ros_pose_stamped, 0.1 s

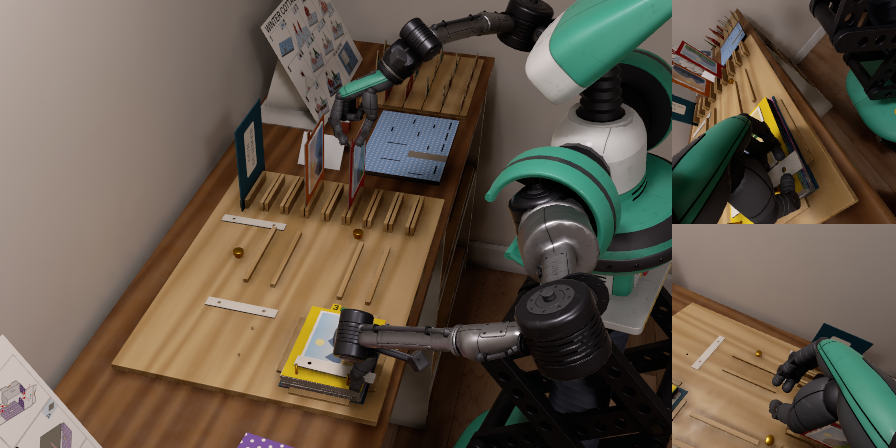R 477 56 1078, -8 33 -94, 97 25 0, 15, tips 15 32 124, 24 61 125, 7 62 126, -10 40 66, -21 39 60. L 268 388 849, 15 4 -99, -22 97 1, 8, tips 18 -30 108, 18 -62 108, 6 -44 64, -10 -41 57, -21 -40 52. Base. Camera -207 1284 1923, 41 -69 -60, -86 -51 0
right_pose: {position: {x: 0.4772, y: 0.0564, z: 1.0784}, orientation: {x: -0.602, y: -0.780, z: -0.106, w: 0.134}}
right_gripper: {position: 0.0145}
right_thumb: {thumb_x: 0.0146, thumb_y: 0.0319, thumb_z: 0.1244}
right_index: {index_x: 0.0238, index_y: 0.0612, index_z: 0.1255}
right_middle: {middle_x: 0.0066, middle_y: 0.0616, middle_z: 0.1255}
right_ring: {ring_x: -0.0097, ring_y: 0.0404, ring_z: 0.0658}
right_little: {little_x: -0.0214, little_y: 0.0392, little_z: 0.0595}
left_pose: {position: {x: 0.2683, y: 0.3881, z: 0.8493}, orientation: {x: -0.112, y: 0.991, z: 0.013, w: 0.078}}
left_gripper: {position: 0.0083}
left_thumb: {thumb_x: 0.0177, thumb_y: -0.0296, thumb_z: 0.1075}
left_index: {index_x: 0.0181, index_y: -0.0618, index_z: 0.1078}
left_middle: {middle_x: 0.0064, middle_y: -0.0440, middle_z: 0.0638}
left_ring: {ring_x: -0.0096, ring_y: -0.0411, ring_z: 0.0573}
left_little: {little_x: -0.0214, little_y: -0.0402, little_z: 0.0522}
base: {forward: 0.0000, left: 0.0000, turn_left: 0.000}

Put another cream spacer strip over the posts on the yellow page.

right_pose: {position: {x: 0.4772, y: 0.0562, z: 1.0784}, orientation: {x: -0.602, y: -0.780, z: -0.106, w: 0.134}}
right_gripper: {position: 0.0147}
right_thumb: {thumb_x: 0.0146, thumb_y: 0.0317, thumb_z: 0.1245}
right_index: {index_x: 0.0238, index_y: 0.0610, index_z: 0.1255}
right_ring: {ring_x: -0.0097, ring_y: 0.0404, ring_z: 0.0657}
right_little: {little_x: -0.0210, little_y: 0.0391, little_z: 0.0596}
left_pose: {position: {x: 0.2690, y: 0.3885, z: 0.8622}, orientation: {x: -0.112, y: 0.990, z: 0.012, w: 0.079}}
left_gripper: {position: 0.0000}
left_thumb: {thumb_x: 0.0186, thumb_y: -0.0457, thumb_z: 0.0987}
left_index: {index_x: 0.0208, index_y: -0.0463, index_z: 0.0989}
left_middle: {middle_x: 0.0064, middle_y: -0.0443, middle_z: 0.0631}
left_ring: {ring_x: -0.0101, ring_y: -0.0418, ring_z: 0.0565}
left_little: {little_x: -0.0212, little_y: -0.0406, little_z: 0.0519}
base: {forward: 0.0000, left: -0.0001, turn_left: 0.000}
